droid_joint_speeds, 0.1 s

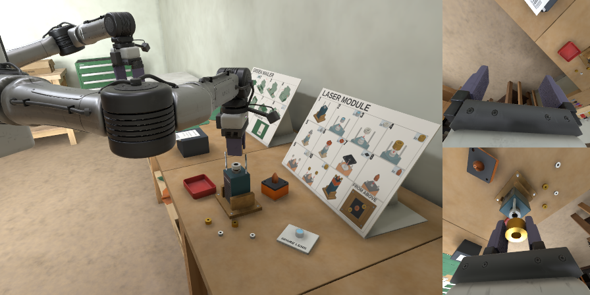R joints 77 84 -80 101 88 -88 -97, 430 -537 183, 0 0 -100, -91 -41 0, 34. L joints 102 6 -84 94 103 -96 89, 441 -80 330, 0 0 -100, 0 -100 0, 94. Torso joints 361. Base. Camera -128 -963 495, 69 60 -40, 63 -77 -6

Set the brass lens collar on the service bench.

[-0.05, 0.20, 0.05, -0.14, 0.03, 0.02, 0.62, 0.74, 0.00, 0.01, 0.00, 0.01, 0.00, 0.00, 0.01, 0.00, 0.000, 0.000, 0.000, 0.00]
